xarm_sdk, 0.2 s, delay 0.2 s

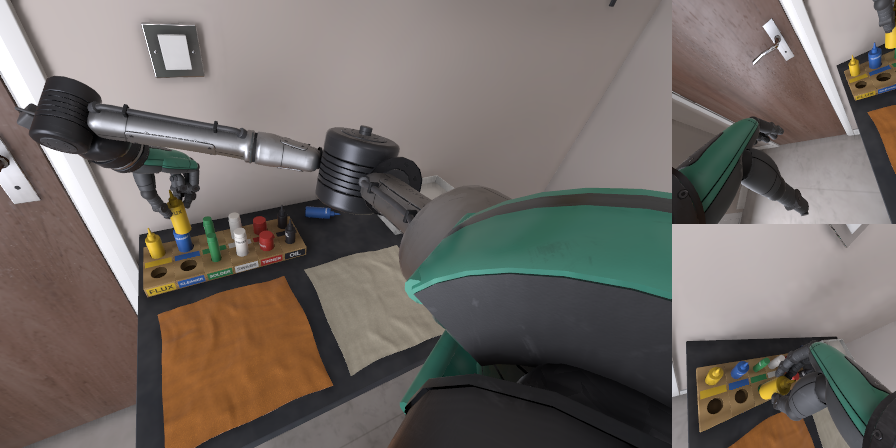R 582 -237 186, -2 -2 -100, 35 -94 1, 21, tips 14 27 124, 24 63 125, 6 63 125, -10 42 56, -22 41 51. L 461 64 192, 0 0 -100, -100 0 0, 96, tips 15 12 123, 21 -106 124, 4 -106 125, -13 -107 122, -28 -104 102. Base. Head -50 35. Camera 104 -68 523, 45 -63 -63, -76 -64 8
right.set_servo_cartesian([581.7, -237.0, 185.8, 179.2, 1.2, 20.5])
right.set_gripper_position(187)
right.move_thumb(14.5, 26.5, 124.2)
right.move_index(24.0, 62.5, 125.4)
right.move_middle(6.1, 62.8, 125.3)
right.move_ring(-10.3, 42.5, 56.0)
right.move_little(-21.8, 41.4, 51.0)
left.set_servo_cartesian([461.4, 63.9, 192.2, 180.0, 0.0, -89.9])
left.set_gripper_position(850)
left.move_thumb(15.1, 12.0, 123.1)
left.move_index(21.1, -105.7, 124.2)
left.move_middle(4.0, -106.2, 125.3)
left.move_ring(-12.5, -106.9, 121.6)
left.move_little(-28.1, -104.4, 102.2)
base.move(0.0, 0.0, 0.0)
head.move(-50.3, 35.4)

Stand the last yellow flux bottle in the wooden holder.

right.set_servo_cartesian([612.1, -187.4, 173.0, 178.8, 1.3, 18.6])
right.set_gripper_position(58)
right.move_thumb(15.1, 38.1, 121.3)
right.move_index(22.9, 58.4, 124.2)
right.move_middle(5.8, 56.5, 122.9)
right.move_ring(-10.1, 42.1, 56.1)
right.move_little(-21.1, 40.6, 51.7)
left.set_servo_cartesian([461.3, 63.8, 191.9, 179.9, 0.0, -89.9])
